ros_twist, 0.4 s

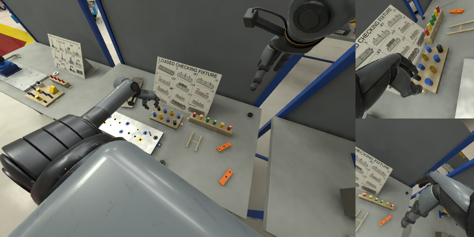R 506 12 487, 0 0 -100, 100 0 0, 96, tips 17 -13 122, 29 106 123, 6 107 125, -18 107 121. L 436 453 107, 0 0 -100, -85 52 0, 33, tips 17 -22 124, 26 -71 125, 6 -71 124, -13 -40 67. Base. Camera 110 40 729, 46 31 -83, 56 -83 0

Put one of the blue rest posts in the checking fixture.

right_twist: {linear: {x: 0.000, y: 0.000, z: 0.000}, angular: {x: 0.00, y: 0.00, z: 0.00}}
right_gripper: {position: 0.096}
right_thumb: {thumb_x: 0.000, thumb_y: 0.000, thumb_z: 0.000}
right_index: {index_x: 0.000, index_y: 0.000, index_z: 0.000}
right_middle: {middle_x: 0.000, middle_y: 0.000, middle_z: 0.000}
right_ring: {ring_x: 0.000, ring_y: 0.000, ring_z: 0.000}
left_twist: {linear: {x: 0.001, y: -0.001, z: -0.040}, angular: {x: 0.00, y: 0.00, z: 0.00}}
left_gripper: {position: 0.033}
left_thumb: {thumb_x: 0.000, thumb_y: 0.000, thumb_z: 0.000}
left_index: {index_x: 0.000, index_y: 0.000, index_z: 0.000}
left_middle: {middle_x: 0.000, middle_y: 0.000, middle_z: 0.000}
left_ring: {ring_x: 0.000, ring_y: 0.000, ring_z: 0.000}
cmd_vel: {linear: {x: 0.000, y: 0.000}, angular: {z: 0.000}}
